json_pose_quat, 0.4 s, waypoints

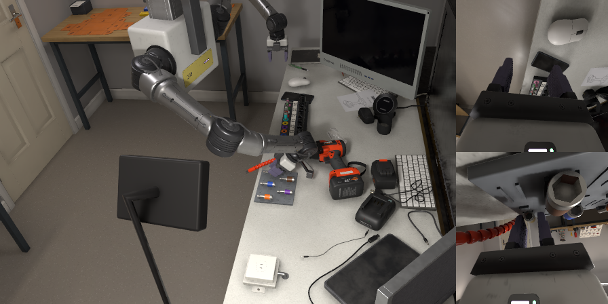R 448 -117 33, -64 -18 -75, 28 -96 0, 22. L 199 489 170, 0 0 -100, 95 32 0, 64. Base. Camera 993 -1182 1091, -45 64 -62, 86 49 -12
{"right": {"position": [0.448, -0.117, 0.033], "rotation": [0.050, 0.925, 0.131, -0.353], "gripper": 0.022}, "left": {"position": [0.199, 0.489, 0.170], "rotation": [0.000, -0.585, -0.811, 0.000], "gripper": 0.064}, "base": [0.000, 0.000, 0.000]}

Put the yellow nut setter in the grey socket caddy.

{"right": {"position": [0.448, -0.117, 0.032], "gripper": 0.000}}
